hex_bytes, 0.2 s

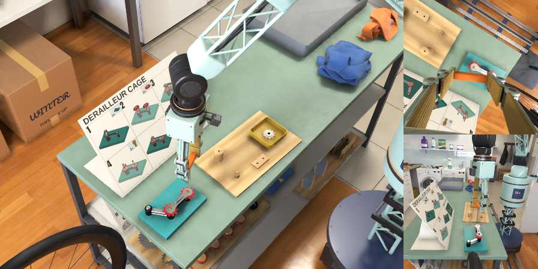R -27 1181 889, 0 100 0, -35 0 -93, 78. Camera 1385, 1 77 64, 100 -1 0

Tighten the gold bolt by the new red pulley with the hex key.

7E587382F7FC8005C7A91
